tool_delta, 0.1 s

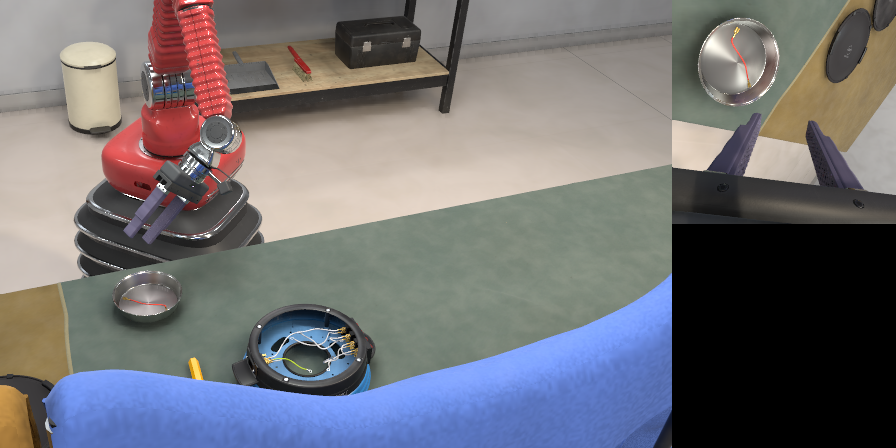R -337 1044 1364, -59 70 -41, -39 -68 -62, 60. Camera 1220, 5 59 81, 100 -8 0

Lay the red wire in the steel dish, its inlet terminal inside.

done
